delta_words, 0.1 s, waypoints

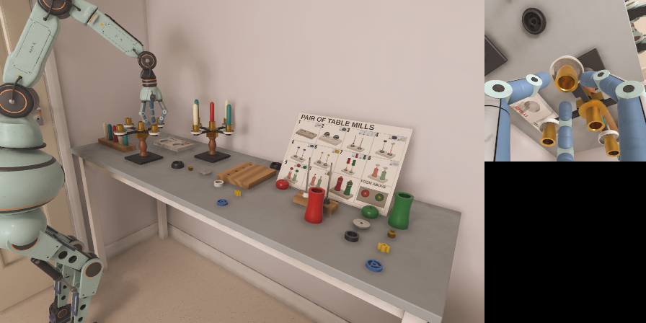R -381 272 1276, 3 100 4, -99 2 16, 42, tips 0 -29 146, 25 15 147, -25 15 147. Base. Camera 475, 1 33 94, 100 -3 0

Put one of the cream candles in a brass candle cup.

R left 34 up 28 away 31 tipaway 0 open 1t500500500i500500500m500500500 B500499500
